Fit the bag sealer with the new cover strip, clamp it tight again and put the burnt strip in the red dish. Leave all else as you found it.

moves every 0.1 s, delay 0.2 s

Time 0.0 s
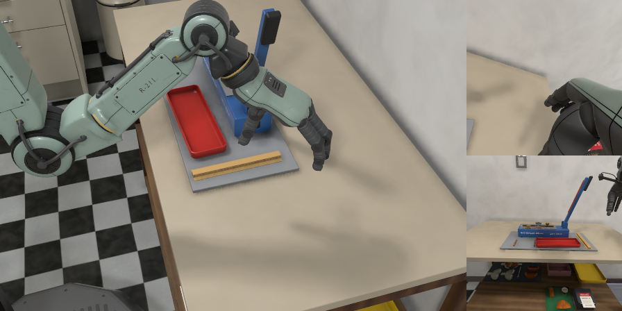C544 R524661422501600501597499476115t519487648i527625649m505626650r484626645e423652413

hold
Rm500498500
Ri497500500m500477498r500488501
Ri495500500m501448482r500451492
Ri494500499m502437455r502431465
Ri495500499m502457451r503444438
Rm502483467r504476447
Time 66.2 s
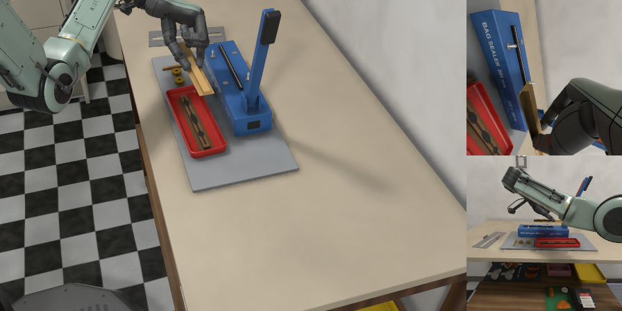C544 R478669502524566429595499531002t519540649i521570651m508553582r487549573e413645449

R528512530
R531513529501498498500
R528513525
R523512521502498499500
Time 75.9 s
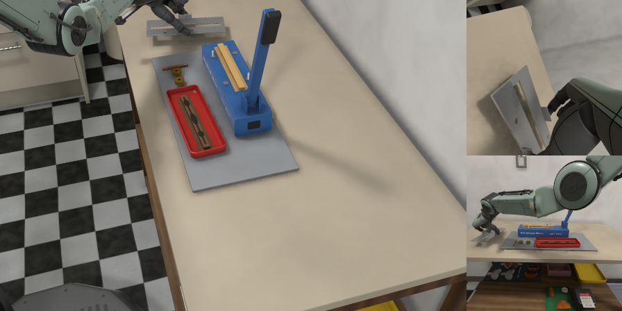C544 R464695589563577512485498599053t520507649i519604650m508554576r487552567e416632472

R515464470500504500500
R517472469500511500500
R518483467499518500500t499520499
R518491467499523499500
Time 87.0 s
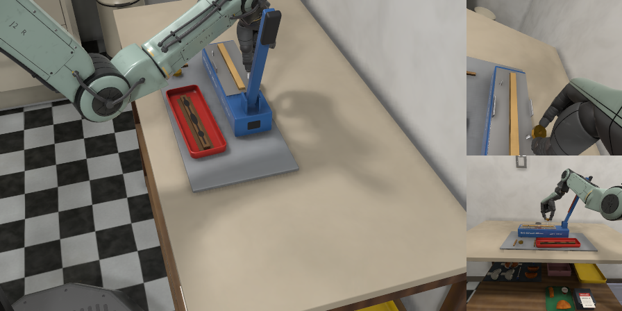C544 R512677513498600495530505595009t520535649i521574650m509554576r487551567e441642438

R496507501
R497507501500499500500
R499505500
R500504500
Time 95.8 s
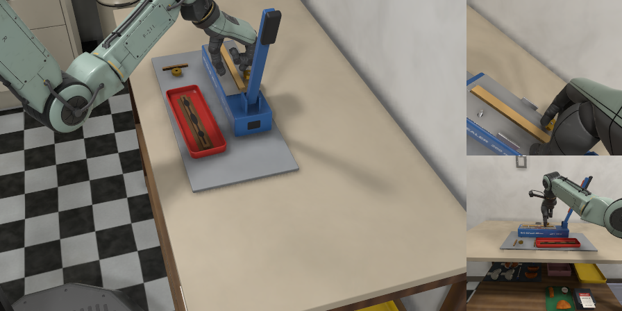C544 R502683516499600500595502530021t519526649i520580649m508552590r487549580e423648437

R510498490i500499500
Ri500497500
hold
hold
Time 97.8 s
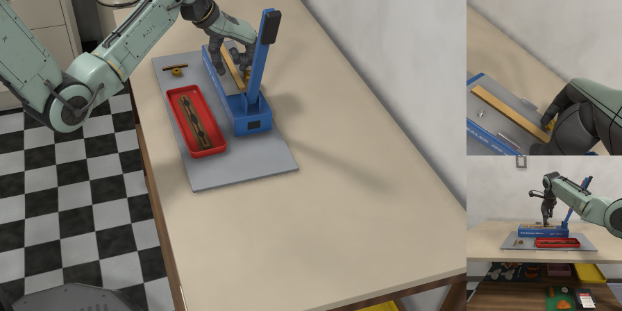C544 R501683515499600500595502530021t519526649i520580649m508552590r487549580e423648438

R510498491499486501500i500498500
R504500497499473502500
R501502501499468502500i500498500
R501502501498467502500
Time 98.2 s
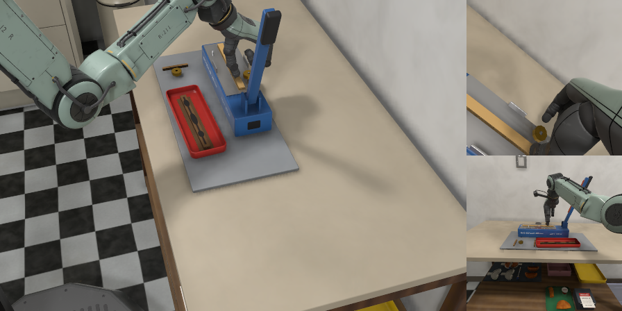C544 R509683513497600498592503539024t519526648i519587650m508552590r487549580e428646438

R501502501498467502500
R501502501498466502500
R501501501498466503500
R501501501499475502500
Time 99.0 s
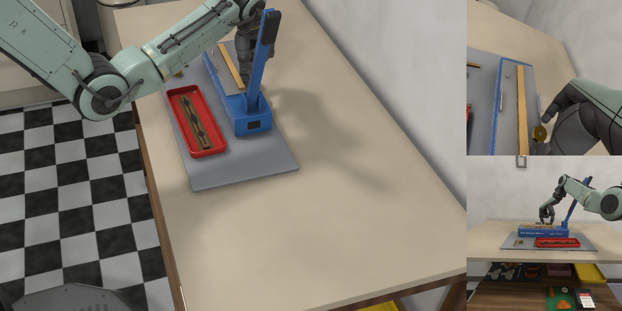C544 R510685514497599490530510595024t519526648i520586650m508552590r487549580e440642439

R499501499t500503500i500495500
R499500498501500500500t501507500i501492500
R499500498503500499500t501510500
R499500499503500499500t500501500i500497499
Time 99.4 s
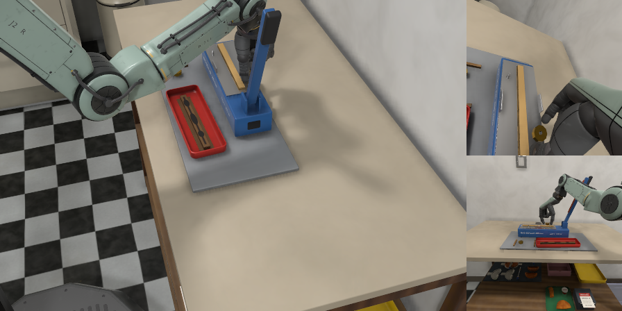C544 R510685514497599490530510595022t519527648i520584650m508552590r487549580e440642438

Rt500503499i501493498m500500499r500500499
R501500500500502500500t500508498i501488497m500500496r500500496
R501500500499509501500t501514496i502484496
R500500500497517501500t501512497m500500496r500500496
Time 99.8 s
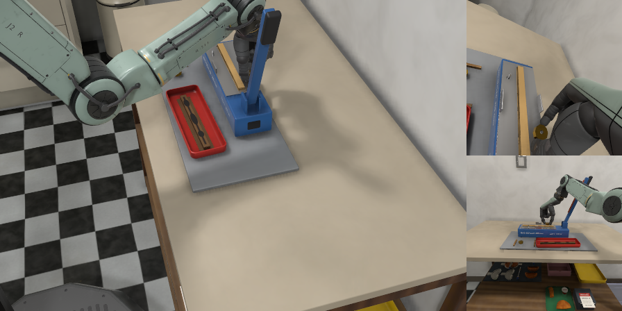C544 R510684513498600494530507595013t520533648i521578650m508552590r487549579e439643437

R500500499497525501500m500500496r500500497
R500499499498531501500m500500496r500500497
R500500498499534500500m500500496r500501497
R500500498499534500500i502486496m500500496r500501497
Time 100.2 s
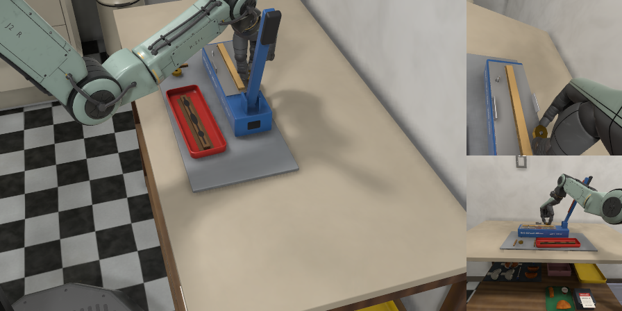C544 R510684514495600492552510585008t519536648i521575649m508553584r487549574e436644438

R500500498500534500500
R500500498500534500500m500500497r500501497
R499500498499535500500
R499501498499536500500m500501498r500501498
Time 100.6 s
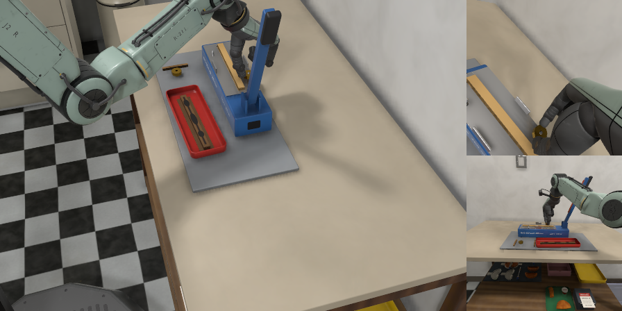C544 R510684513490599495587511548008t519537648i521575650m508553579r487550571e432645439

R499500498499536500500
R498500497499536500500
R498501498498537499500
R497501498498538498500
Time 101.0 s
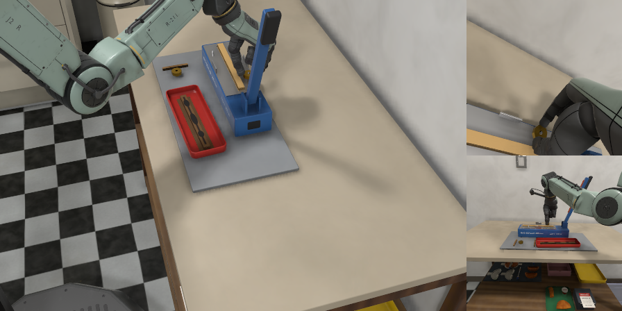C544 R510684513489599501599511496008t519537648i521575650m508553577r487551568e432643445

R497501498496537496500
R496502499494534495500t505510498m500501499r500501499
R496503499493531494500
R497503500494521495500t507511497
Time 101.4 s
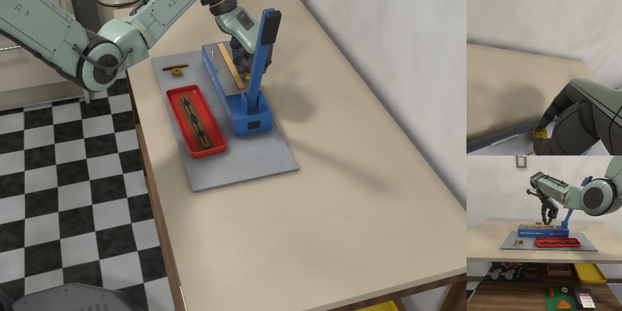C544 R510684513495600505582507443008t516536647i521575650m508554576r487551568e435637455

hold
Rt507507499i501494498m500499501r500500501
Rt506502500i500498499m500499503r500499502
Rm500499503r500499503
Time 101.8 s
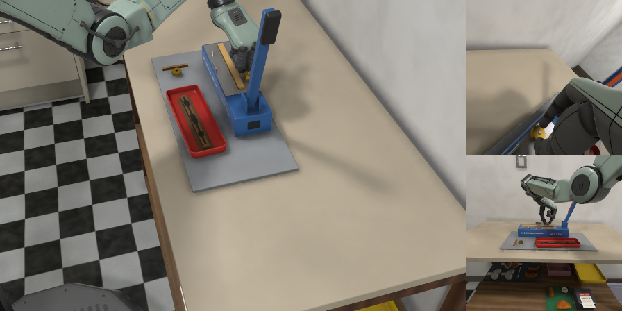C544 R509684513502600499561497421008t516537647i521573649m508555575r487552567e438630464

Rt501502500i500498500m500500501r500500501
Rt497501499i500499500m500501498r500501498
Rt497501499i500499500
Rt498500500i500499500
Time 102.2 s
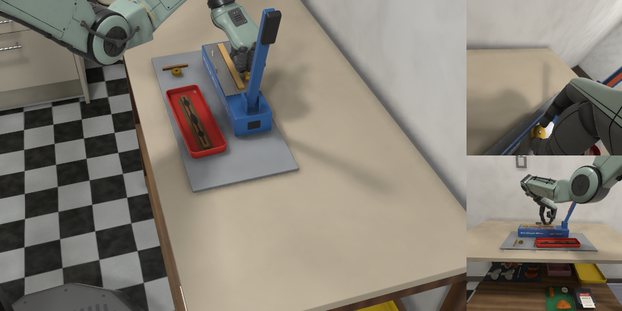C544 R509684513502600498561497421010t520535648i521575649m508553578r487551570e438630464

Rt499500500i500500499
Rt499499500i500501500
Rt500495500i499507500m500499502r500499502
Rt501489500i498513500m500500502r500498506
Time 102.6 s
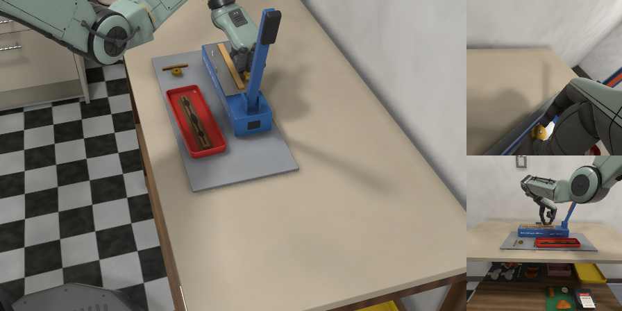C544 R509685513502600498561497421012t517534648i521576650m508554576r487552567e438630464

Rt502488501i499510500m500497506r500499506
Rt502489501m500498509r500499507
Rt501492501m500499509r500499506
Rm500501506r500498505
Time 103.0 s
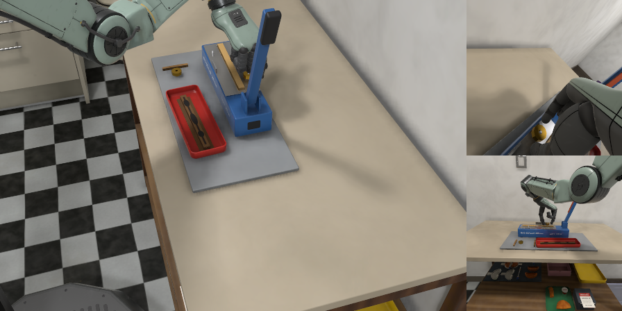C544 R510685513502600498561497421025t519525648i519587649m508553579r487550572e438630464

R499492501r500499503
R497480502500499500500
R490480506500492500500t498501500m499500501
R480490511500484501500t499505500
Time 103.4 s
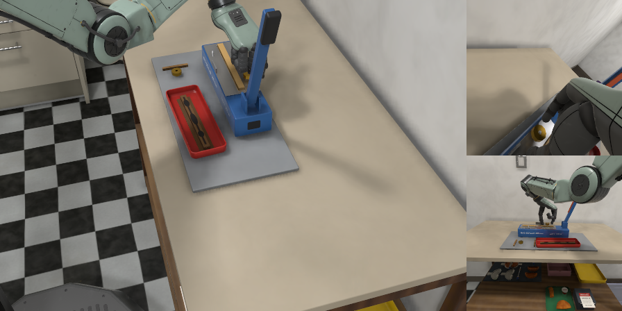C544 R509684513502600498561497421032t521519649i520588650m508552588r487548579e438630464

R472498515500478501500t500506500m500500501
R469500517500475500500
R468501517500475500500t500502500
R469500517501475501500
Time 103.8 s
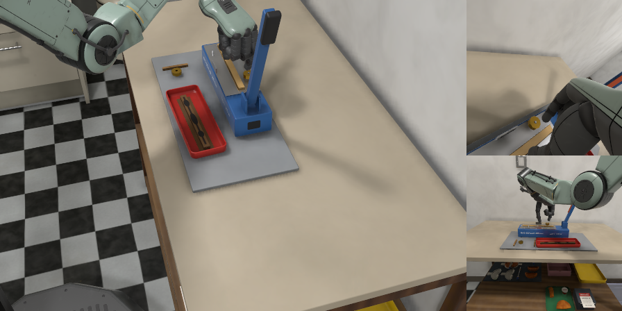C544 R501678517501600498577498436029t520522649i520588650m508552589r487548580e431635461

R469500517501475501500
R469500517500475501500
R469500518500475501500
R469500518501475501500
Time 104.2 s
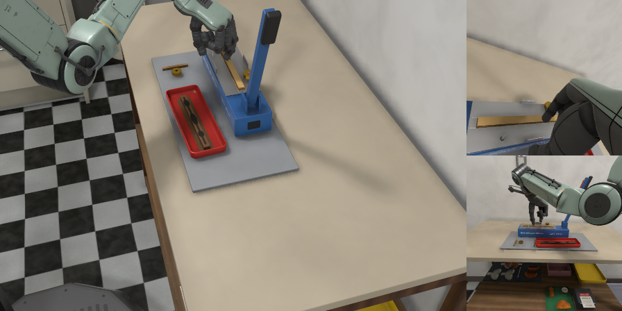C544 R487678525501600499595499470027t520524649i520588650m508552590r487548580e421642454

R469501517501475501500
R470502516501475501500
R474511513501480501500
R481524508501487501500
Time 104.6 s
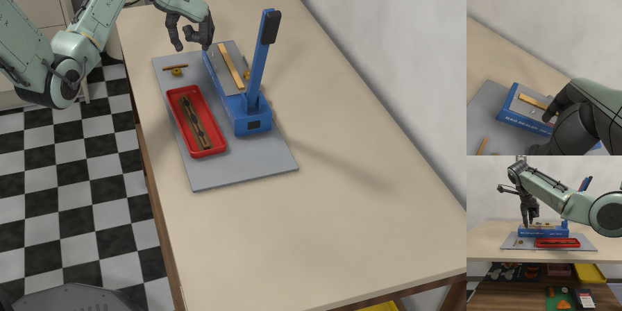C544 R473678532501600499600499509027t520524649i520588650m508552590r487548580e415646448

R488532503500494500500
R494532500
R497522499501500501500
R499509499
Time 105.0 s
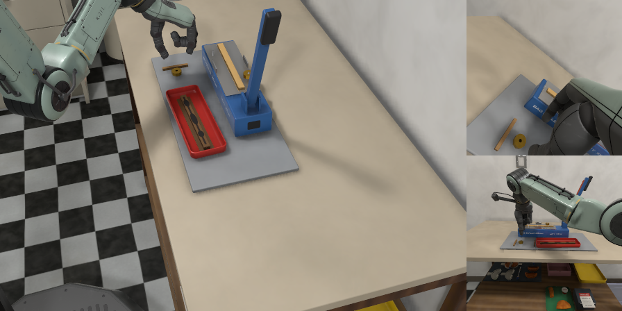C544 R464687536501600499595500530027t520524649i520588650m508552590r487548580e411648443

hold
hold
R499508506500492500500t500501500i500501501
R499516510500484500500t500504500i500497501
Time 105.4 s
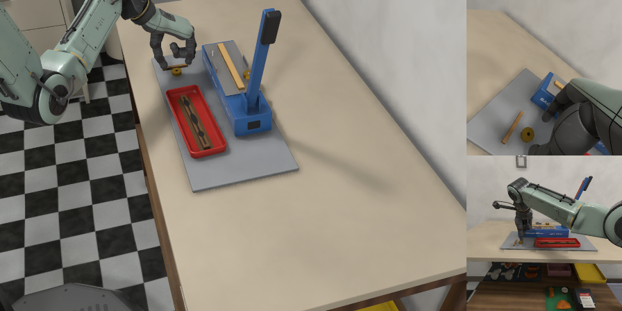C544 R463693536500600500595500530027t520524649i520588650m508552590r487548580e411649441

R499518506500484500500t499508500i500493500
R500515501500487500500t500510500i501490500
R500509500501492500500t500511500
R500504500t500504500i501494500
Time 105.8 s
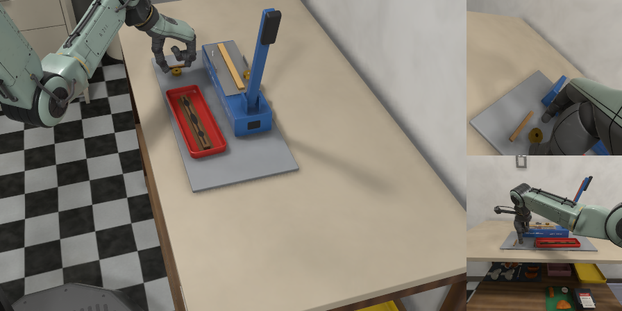C544 R463697539500600500590500544024t520526649i520587651m508552590r487548580e411649439

Rt500500499i500497499
R500501500500500500500t500503498i500493498m500500499r500500499
Rt501509497i501490497m500499496r500500496
Rt501512497i502488497
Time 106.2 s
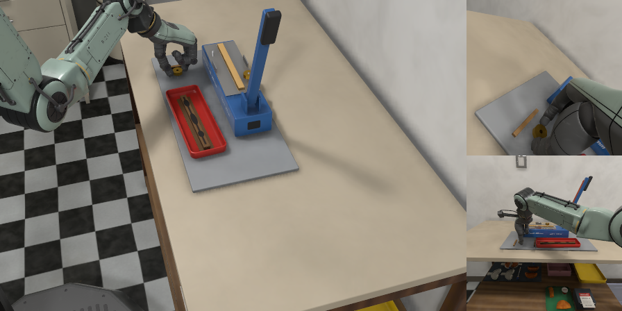C544 R463701539500600500585500553011t520535649i521578650m508552590r487548580e411650438

R500497499m500500496r500500496
R500494499m500500496r500500497
R500490500t501512497m500500496r500500497
R500486501m500500496r500501497
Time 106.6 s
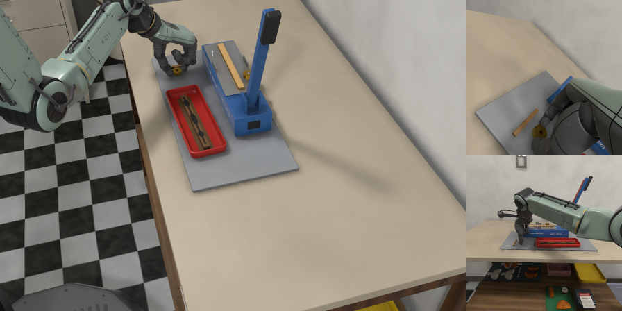C544 R463700539500600500585500553009t520535648i521576650m508552585r487548575e411650438

R500481500
R500479500m500500496r500501497
R500486500
R500495500m500501497r500501497
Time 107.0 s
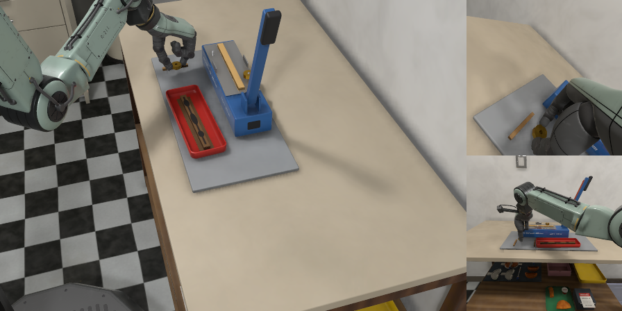C544 R463694539500600500585500553009t520535648i521576650m508552580r487549571e411649438

hold
hold
R504485500m500501499r500501499
R507470499500499500500
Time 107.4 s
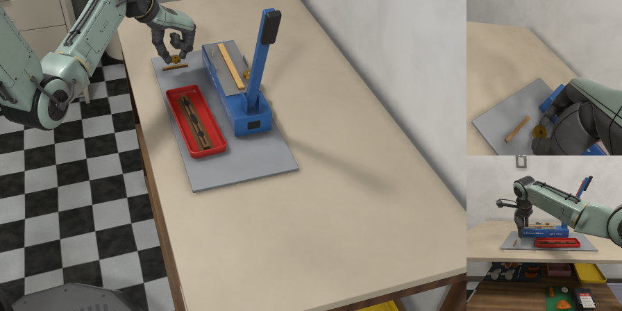C544 R463691539500600500585500553010t520535648i521576650m508552577r487550568e411649439

R512465499500496500500
R516470499500491500500
R522482498500484500500
R527495497499477500500
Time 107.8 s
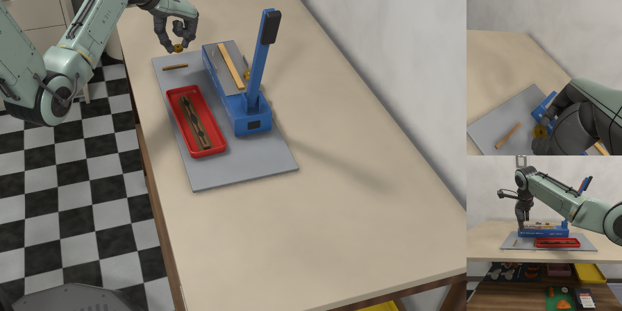C544 R466681538500600500583500555010t520535648i521576650m508554576r487551567e413648441

R529500497500474500500
R529501498501474500500
R526501498500477500500
R522500498500480500500
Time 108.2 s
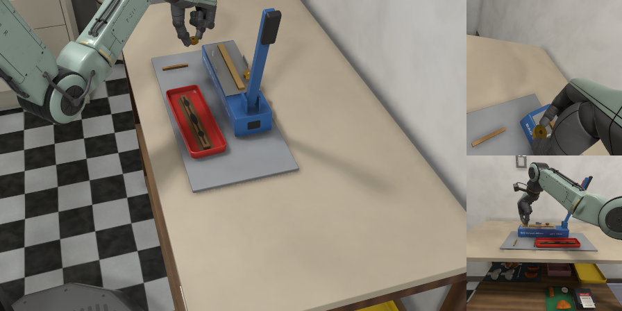C544 R477676538500600500562500579010t520536648i521576650m508554576r487551567e420647441

R517500499501484500500
R512500499500489500500
R506500499500495500500
hold
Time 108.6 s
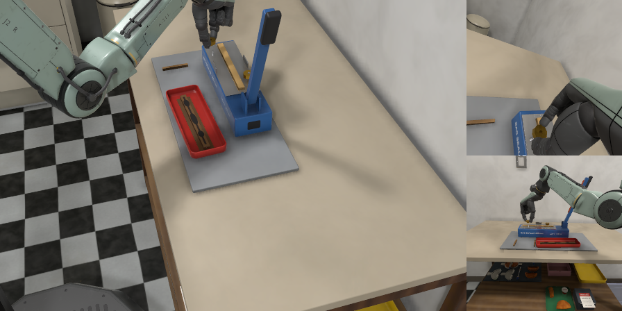C544 R487676537500600500534500594010t520536648i521576650m508554576r487551567e429644443

hold
hold
R498504500
R496508501
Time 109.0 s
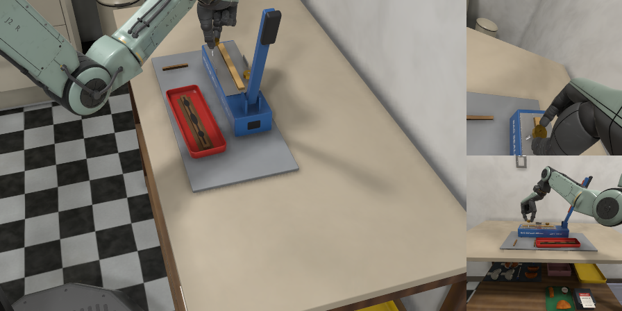C544 R488676537500600500530500595010t520536648i521576650m508554576r487551567e431643444

R497508501
R499506500
R500505500
R500505500
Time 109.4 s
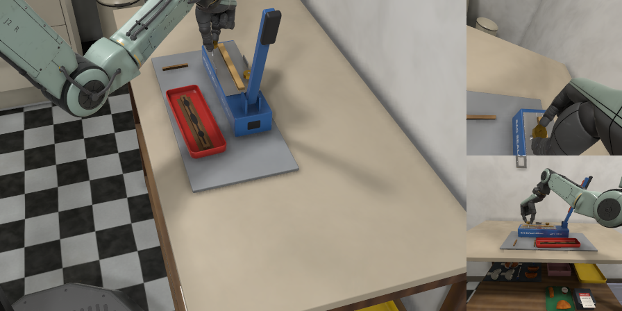C544 R487679537500600500530500595010t520536648i521576650m508554576r487551567e430644443

R500506500
R499506499
R500506500
R500505500500502500500
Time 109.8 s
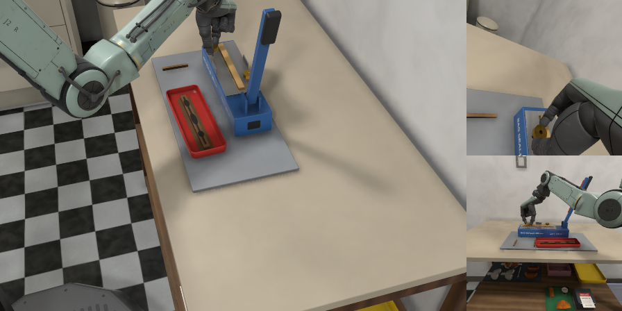C544 R487681537500600500530500595010t520536648i521576650m508554576r487551567e429644443

R500503500500511500500
R500502499500521500500
R500500499500527499500
R499500500500530499500t502511497
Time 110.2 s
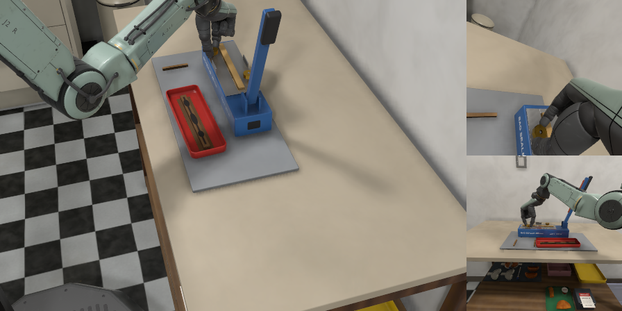C544 R487684537500600500534500594010t520536648i521576650m508554576r487551567e428645442

R499500500500532500500
R500500499500532500500
R500500499499532500500
R499500500499532500500
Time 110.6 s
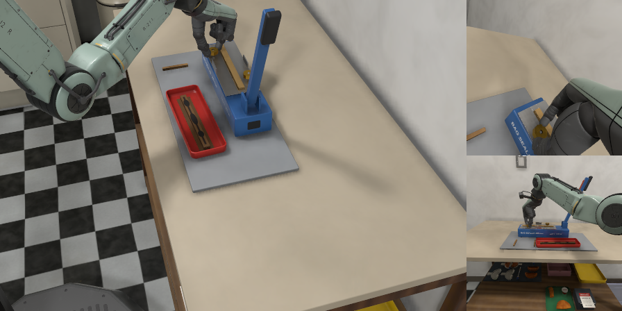C544 R487684537500600501574500567010t519536648i521577650m508554576r487551567e423646443

R499500500500521499500
R500500500500508499500
hold
hold
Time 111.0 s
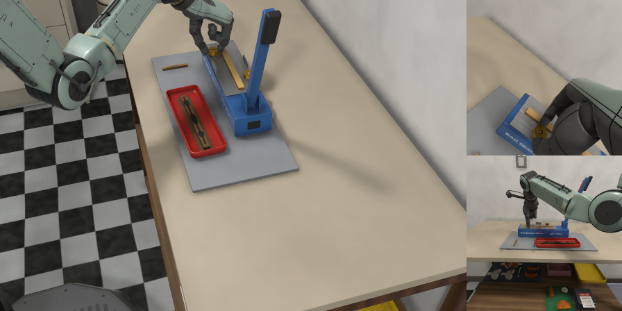C544 R487684537500600501595500533010t519536648i521577650m508554576r487551567e421644448

Rt502507498i501493498
R500499500t500501500i500499500
R499497500499500501500t500499500i500501500
R497495499499500502500
R489497488t500499500i500500499
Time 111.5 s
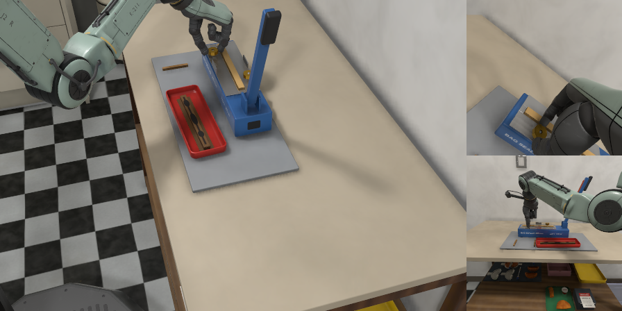C544 R487684537500600500596499529011t519535648i521577650m508554576r487551567e421644449

R479500478t500498500i500499500
R474502480t500496500i500500499
R476503490t500493500i500500499m500499506r500498505
R486503505m500499507r500497507
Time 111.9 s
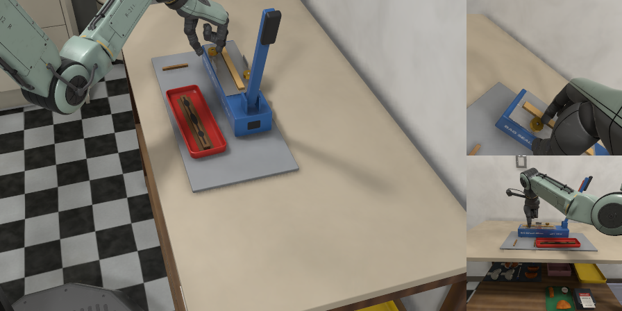C544 R483682533499600500596501529016t519534648i520585651m508554576r487551567e419646445

R497501517i499503500m500500507r500497508
R504500523m500500507r500499507
R508499523t500499501i499504501m499500506r500500505
R515499517i499508502m499499504
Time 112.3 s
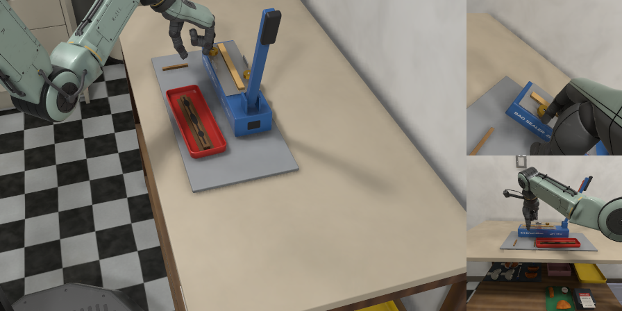C544 R476683533499600499596501529020t519528648i520582649m508553583r487548574e416647444

R520501508i499509502m500500502
R515502494i499509501r500500501
R505501483i499503500
R497499477i500499500
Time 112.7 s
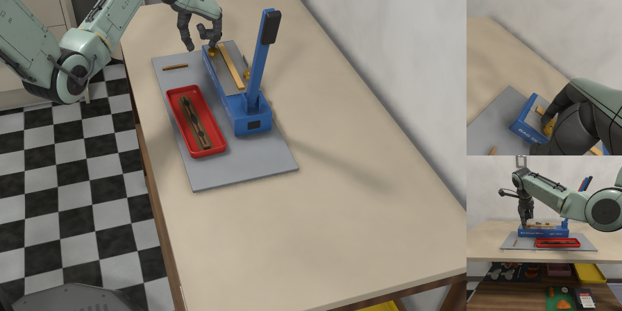C544 R481683541499600499596501529023t519527649i520585650m508552589r487548579e420643451

R491499476i500495499
R484501482i500491499
R481502492i501490499
R487501506
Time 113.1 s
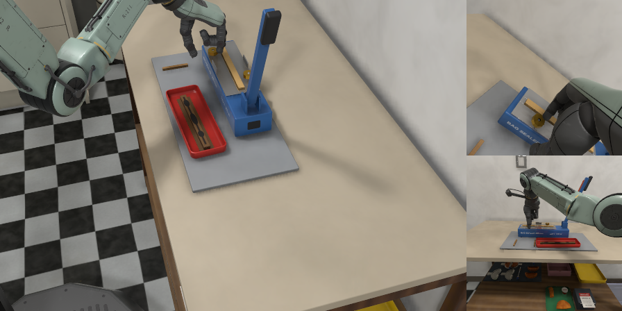C544 R482682532499600500596501529027t519526649i519593651m508552589r487548580e418647444

R496501517i500499500
R503500522i500501500
R508500523i499505501
R516501518
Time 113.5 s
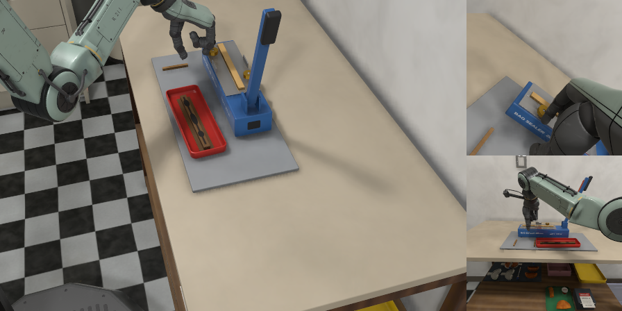C544 R476683533499600500596501529021t519526649i520581649m508552589r487548580e416647444

R520502509i499509501
R515501494i499509501
R505500482i499504500
R497499476i500499500
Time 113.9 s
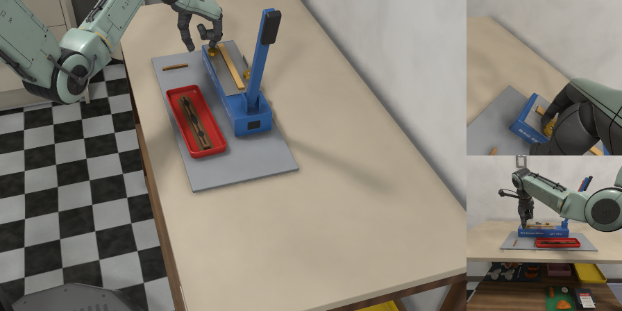C544 R481683541499600499596501529022t519527649i520584650m508552589r487548580e420643451

R491500476i500495500
R484502483i500492499
R481503493i501491499
R487501506
